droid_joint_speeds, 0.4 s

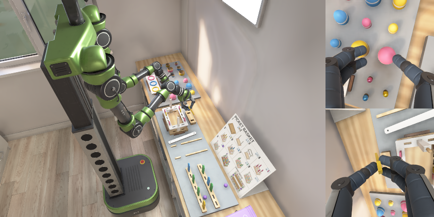R joints -35 7 100 138 66 45, 554 -10 1009, 28 -11 -95, -95 12 -29, 1, tips 0 -11 145, 12 7 146, -12 8 146. L joints 27 0 92 40 -82 57, 530 367 904, 45 18 -87, 16 -98 -12, 43, tips 0 31 145, 12 -30 146, -12 -29 146. Torso joints 769. Base. Camera 178 -983 2070, 13 69 -71, 96 -26 -7

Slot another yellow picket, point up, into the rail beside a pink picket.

[-0.06, 0.46, -0.80, 0.38, 0.31, -0.22, 1.00, 0.000, 0.000, 0.000, 0.000, 0.000, 0.000, 0.000, 0.000, 0.000, 0.00, 0.00, 0.01, 0.00, 0.00, 0.00, 0.65, 0.000, 0.000, 0.000, 0.000, 0.000, 0.000, 0.000, 0.000, 0.000, 0.000, 0.000, 0.000, 0.000]
